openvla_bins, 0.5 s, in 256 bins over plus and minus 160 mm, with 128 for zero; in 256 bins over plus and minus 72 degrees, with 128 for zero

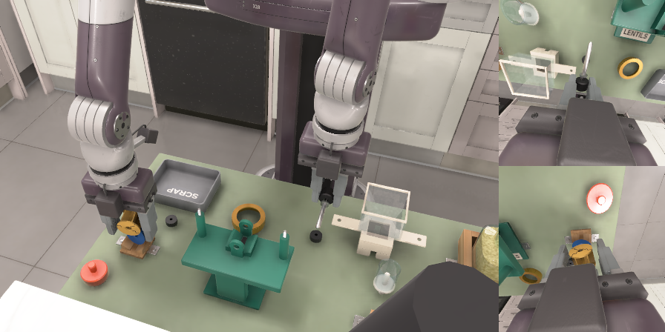R -193 101 764, 2 72 69, -97 -14 17, 55. L 125 45 744, 2 72 69, -94 -22 25, 23. Base. Camera 647, -1 -73 -69

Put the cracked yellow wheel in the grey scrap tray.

128 122 121 128 123 123 150 128 128 128 128 128 128 0 128 128 128
